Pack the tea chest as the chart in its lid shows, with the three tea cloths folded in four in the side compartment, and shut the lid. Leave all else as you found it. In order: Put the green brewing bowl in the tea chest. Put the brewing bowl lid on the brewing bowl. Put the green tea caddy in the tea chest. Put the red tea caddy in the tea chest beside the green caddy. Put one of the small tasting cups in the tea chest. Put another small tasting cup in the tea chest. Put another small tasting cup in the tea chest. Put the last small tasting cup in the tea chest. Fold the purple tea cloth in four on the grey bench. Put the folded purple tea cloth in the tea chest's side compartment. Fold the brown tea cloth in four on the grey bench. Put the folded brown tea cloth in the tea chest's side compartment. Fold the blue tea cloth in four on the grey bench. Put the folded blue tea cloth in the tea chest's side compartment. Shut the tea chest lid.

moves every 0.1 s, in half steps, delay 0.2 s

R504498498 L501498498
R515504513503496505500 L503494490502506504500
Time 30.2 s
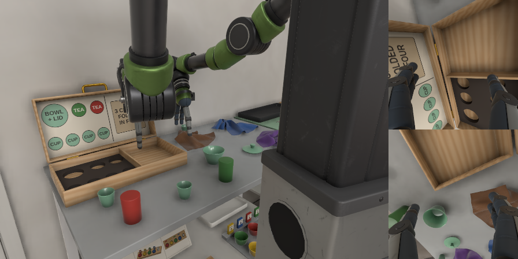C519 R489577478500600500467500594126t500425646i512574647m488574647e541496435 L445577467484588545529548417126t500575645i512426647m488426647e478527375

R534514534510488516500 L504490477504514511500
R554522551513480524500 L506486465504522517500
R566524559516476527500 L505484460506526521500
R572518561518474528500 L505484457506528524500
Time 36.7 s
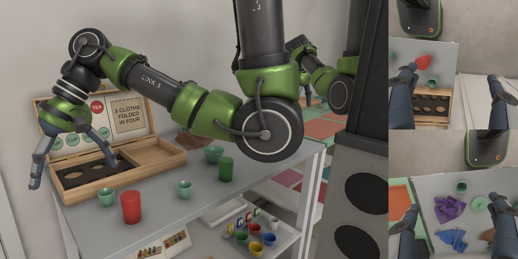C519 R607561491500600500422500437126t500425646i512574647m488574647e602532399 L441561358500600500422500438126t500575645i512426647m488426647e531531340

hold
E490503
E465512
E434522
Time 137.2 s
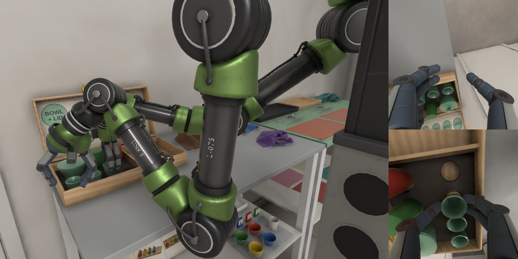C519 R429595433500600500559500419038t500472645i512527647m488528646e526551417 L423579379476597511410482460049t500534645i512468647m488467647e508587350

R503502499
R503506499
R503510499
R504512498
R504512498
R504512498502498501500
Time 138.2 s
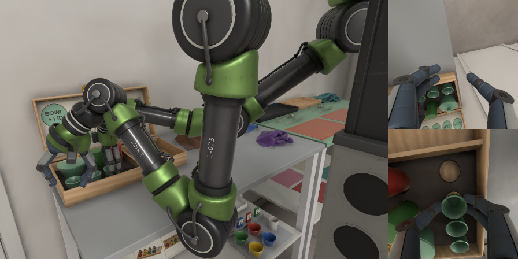C519 R429599433500600501560501420038t500472645i512527647m488528646e526551417 L423579379476597511410482460049t500534645i512468647m488467647e508587350

hold
R503498499
hold
hold
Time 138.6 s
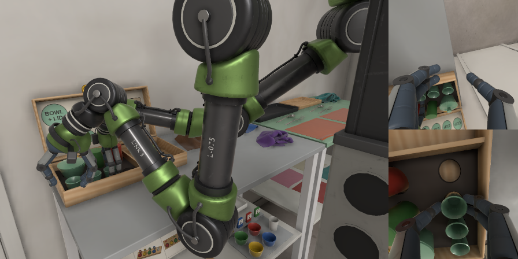C519 R429600433500600501560501420038t500472645i512526646m488528646e526551417 L423579379476597511410482460049t500534645i512468647m488467647e508587350

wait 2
R504498500
Rt500506499i500496499m500494499
Rt500502500i500499500m500498500
Rt500499500i500501500m500501500
Rt500498500i500502500m500502500
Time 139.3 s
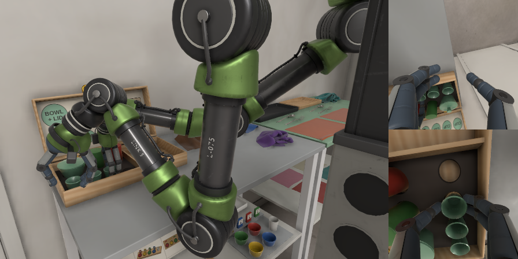C519 R429599433500600500559500420042t500470645i512528647m488529646e526551417 L423579379476597511410482460049t500534645i512468647m488467647e508587350

Rt500497500i500504500m500503500
Rt500497500i500504500m500503500
Rm500503500
Rt500498500i500503500m500502500
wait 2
Rt500499500
hold
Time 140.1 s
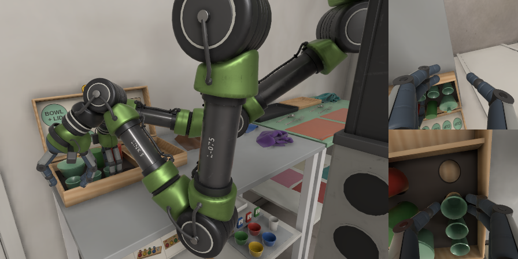C519 R429600433500600500559500420049t500466645i512532647m488532646e526551417 L423579379476597511410482460049t500534645i512468647m488467647e508587350

hold
R503482499
R503468499
R503456499
R503454499
R503466499
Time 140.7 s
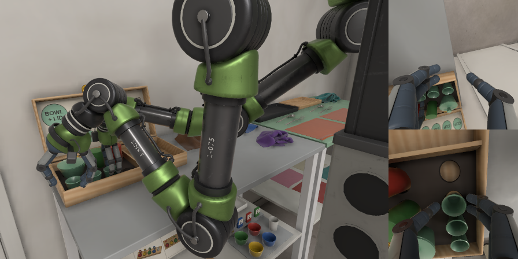C519 R429597433500600500559500420049t500466645i512533647m488532646e526551417 L423579379476597511410482460049t500534645i512468647m488467647e508587350

hold
R503492499
hold
hold
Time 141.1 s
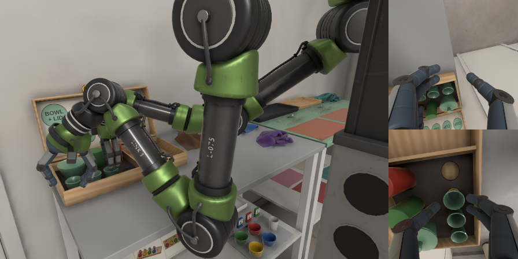C519 R429592433500600500559500420049t500466645i512533647m488532646e525550417 L423579379476597511410482460049t500534645i512468647m488467647e508587350

hold
R521470516500506500500t500494500i500506500m500507500
R540448533497510501500
R561442556499518502500i500506500
R572458573500522500500
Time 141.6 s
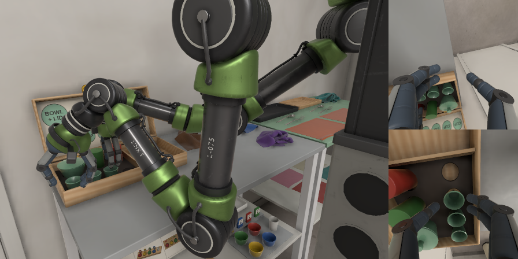C519 R430590434500600500558500419054t500464645i512535647m488535646e525550417 L423579379476597511410482460049t500534645i512468647m488467647e508587350

R577476583500524500500
R579488587499526497500
R580496590498526499500
R580498590501526498500
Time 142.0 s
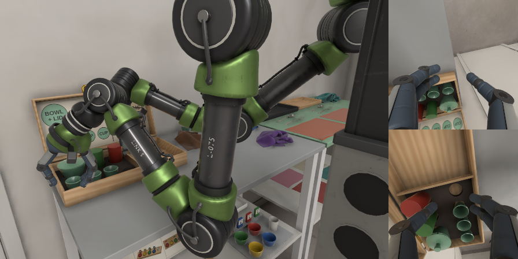C519 R441583446499600500549500413061t500460645i512539647m488539646e530556422 L423579380476597511410482460049t500534645i512468647m488467647e508587350

R580498590500526500500
R580498590501526498500
R580500590501526498500
R580498590501526498500
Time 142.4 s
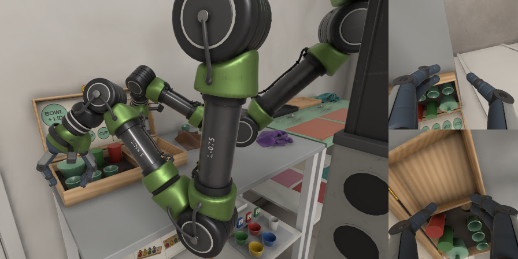C519 R455583462499600500534500406062t500460645i512539647m488539646e538563429 L423579379476597511410482460049t500534645i512468647m488467647e508587350

R580500590500526500500
R580498590500526500500
R580500590500526500500
R580498590500524500500
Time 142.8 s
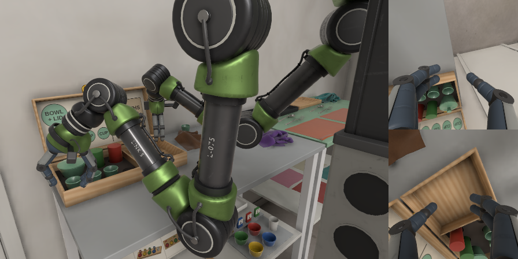C519 R467583477499600500520500402062t500460645i512539647m488539646e544567435 L423579379476597511410482460049t500534645i512468647m488467647e508587350

R580498590501524498500
R579498592501526498500
R572500594501526498500
R562504600500528500500
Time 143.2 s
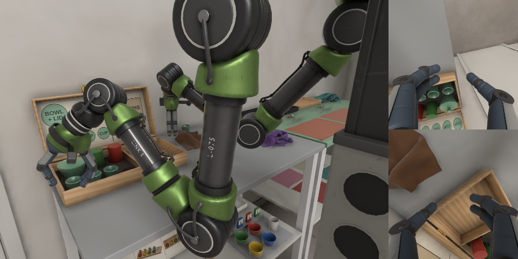C519 R478583489499600500508500400062t500460645i512539647m488539646e548568439 L423579379476597511410482460049t500534645i512468647m488467647e508587350

R543506606500528500500
R527508613500528500500
R515508617500528500500
R509510618501528498500
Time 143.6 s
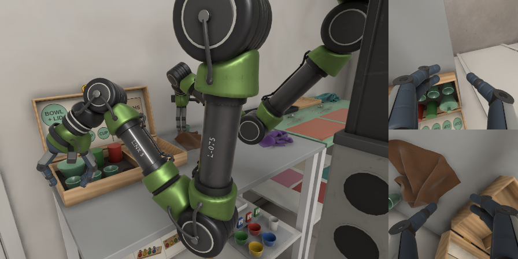C519 R487584506500600499492499400062t500460645i512539647m488539646e551568446 L423579379476597511410482460049t500534645i512468647m488467647e508587350

R507510619502528501500
R505510618502528501500
R506510616502528501500
R506510616502528501500
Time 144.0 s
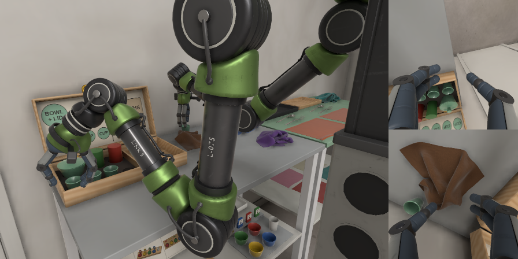C519 R488586525500600499477499403062t500460645i512539647m488539646e548561456 L423579380476597511410482460049t500534645i512468647m488467647e508587350

R506510616502528501500
R505510610502526501500
R506506580502518501500
R505502544
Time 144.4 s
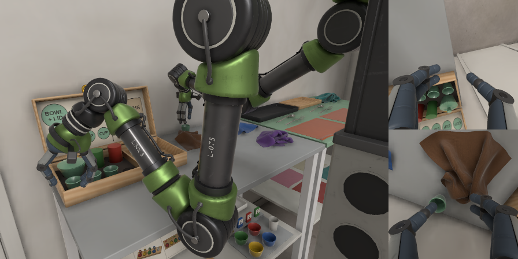C519 R489588544500600499462499408062t500460645i512539647m488539646e545549468 L423579380476597511410482460049t500534645i512468647m488467647e508587350

hold
hold
hold
hold
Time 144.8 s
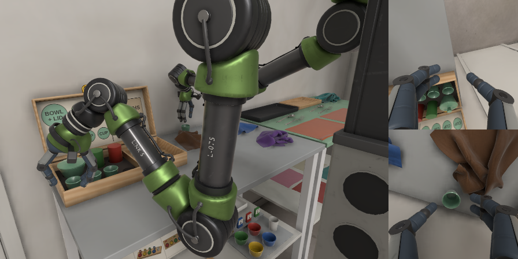C519 R489589552500600499456499410062t500460645i512539647m488539646e542540474 L423579380476597511410482460049t500534645i512468647m488467647e508587350

R500500500
R501504503
R500508504
R500512504
R500512504
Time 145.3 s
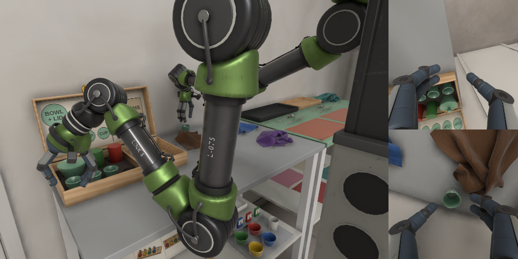C519 R489589552500600500456500410062t500460645i512539647m488539646e542539474 L423579380476597511410482460049t500534645i512468647m488467647e508587350

R500512504
R500512504
R500512504
R500512504
